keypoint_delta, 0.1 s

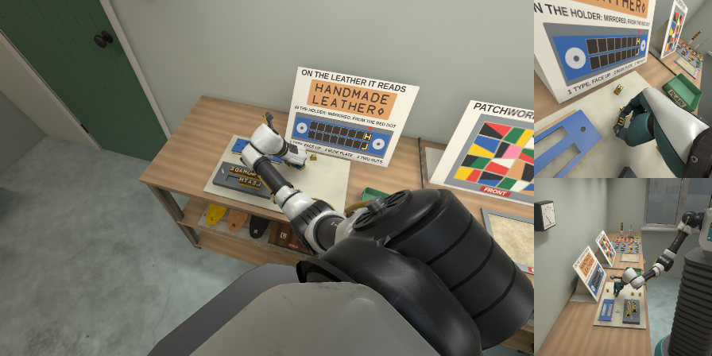R 94 694 559, -2 98 19, 99 0 11, 4, tips 15 33 124, 16 60 125, 7 44 69, -10 40 62, -21 40 56. Base. Head -38 55. Camera 739, 0 82 57, 100 0 0

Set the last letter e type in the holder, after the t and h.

R499479499501499500492500500t502517494i503483494m500500497r500500497l500501499 B500500500
